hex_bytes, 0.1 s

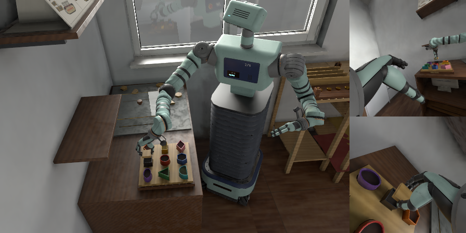R -191 897 827, 0 100 0, -100 0 -3, 37, tips 13 13 105, 20 63 105, 6 63 106. L 442 842 878, -78 62 11, 52 53 67, 81, tips 13 10 103, 18 -89 104, 3 -90 105. Base. Camera 1005, -4 63 78, 100 6 0

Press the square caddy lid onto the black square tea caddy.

7FC7FF839800800800BB6800800800800800800800800800800800800800800800000800800800800800800800800800800800800
